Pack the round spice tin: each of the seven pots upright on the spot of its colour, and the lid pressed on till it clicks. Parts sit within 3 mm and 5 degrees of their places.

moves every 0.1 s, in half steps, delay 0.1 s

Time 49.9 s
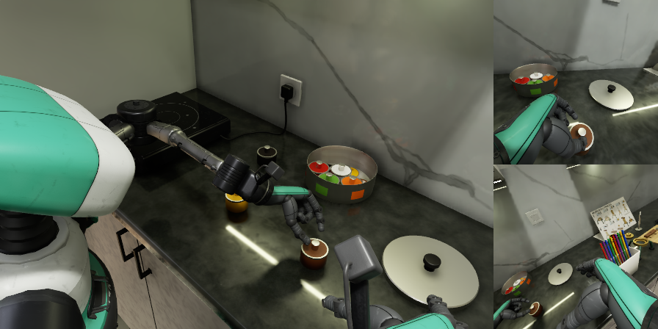C535 R538596317499559580600504499096t515488623i521606624m504606625r487607622l472604602e486633232 L535652396547575454430500429018t515476624i515430625m507456575r490460566l479461560e434620462

L504524490t500496500i500504500
Li500504500e507496498
L500504500t500496500i500504500
Lt499496500i500504500
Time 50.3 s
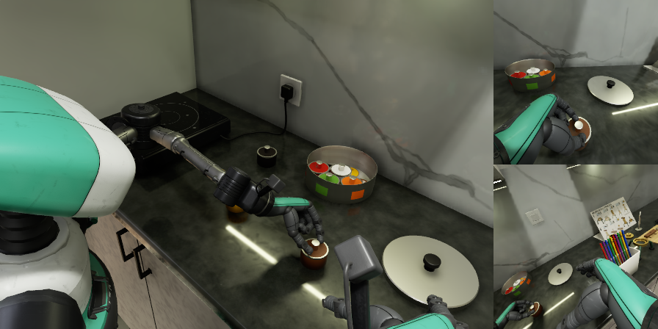C535 R538596317499559580600504499096t515488623i521606624m504606625r487607622l472604602e486634232 L535655395547575454430500429013t516473624i515434625m507456575r490460566l479461560e435620462

Lt499496500i500504500
Lt499496500i500504500
Lt499496500i500504500
Lt499496500i501504500
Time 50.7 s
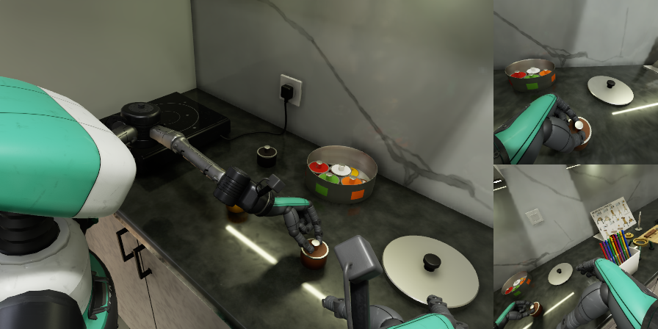C535 R538596317499559580600504499096t515488623i521606624m504606625r487607622l472604602e486634232 L535655395547575454430500429006t516468625i515438625m507456575r490460566l479461560e435620462

Lt499495500i500503500
Lt499499500i500501500
L501490499501498501500t499495498i501505498m500500499r500500499l500500499
L501468499t499493497i501508497m500500497r500500497l500500497
L504436501500498500500t500494498i501506498
